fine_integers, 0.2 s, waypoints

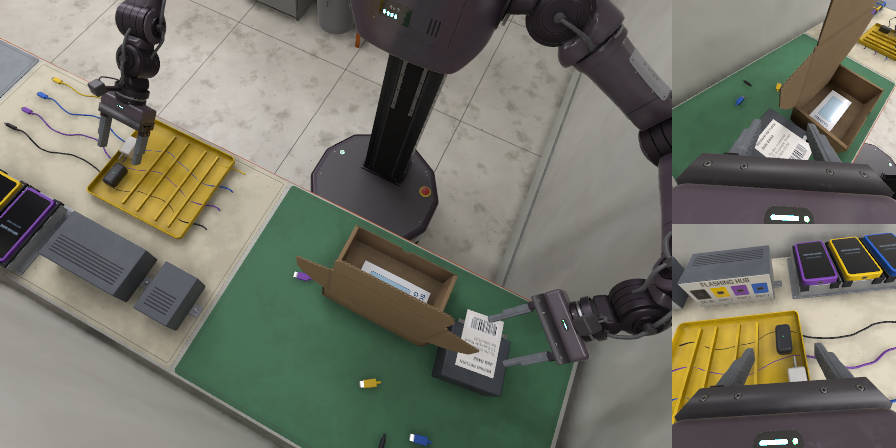R 534 -498 62, 73 -1 -68, -1 -100 0, 86. L 552 400 178, 48 -58 -66, -77 -64 0, 65. Base. Camera 779 145 910, -35 -13 -93, -46 89 5
53382,-49752,6242,28741,-199,12567,8581,55187,40014,17820,23419,-10954,10493,6502,0,0,0

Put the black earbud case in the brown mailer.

53640,-49771,5966,28742,-203,12570,4581,55194,39987,17823,23415,-10949,10489,6502,-6,6,1
